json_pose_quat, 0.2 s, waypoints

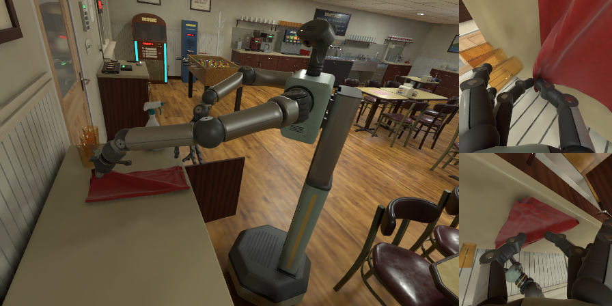R 511 326 981, 8 59 -81, -99 14 0, 30, tips 0 -25 145, 23 103 129, 0 23 146, -23 95 136. L 751 576 963, 70 -18 -69, -44 66 -62, 0, tips 0 8 146, 23 -77 146, 0 -8 149, -23 -77 145. Camera -28 1111 1562, 31 -81 -49, -90 -41 11
{"right": {"position": [0.511, 0.326, 0.981], "rotation": [0.234, -0.624, 0.717, 0.205], "gripper": 0.030, "thumb": [0.000, -0.025, 0.145], "index": [0.023, 0.103, 0.129], "middle": [0.000, 0.023, 0.146], "ring": [-0.023, 0.095, 0.136]}, "left": {"position": [0.751, 0.576, 0.963], "rotation": [0.319, -0.343, 0.852, -0.233], "gripper": 0.000, "thumb": [0.000, 0.008, 0.146], "index": [0.023, -0.077, 0.146], "middle": [0.000, -0.008, 0.149], "ring": [-0.023, -0.077, 0.145]}}

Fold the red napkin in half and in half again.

{"right": {"position": [0.511, 0.327, 0.981], "rotation": [0.232, -0.624, 0.717, 0.207], "gripper": 0.029, "ring": [-0.023, 0.100, 0.131]}, "left": {"position": [0.757, 0.571, 0.956], "thumb": [0.000, -0.009, 0.138], "index": [0.023, -0.075, 0.146], "middle": [0.000, 0.019, 0.135]}}
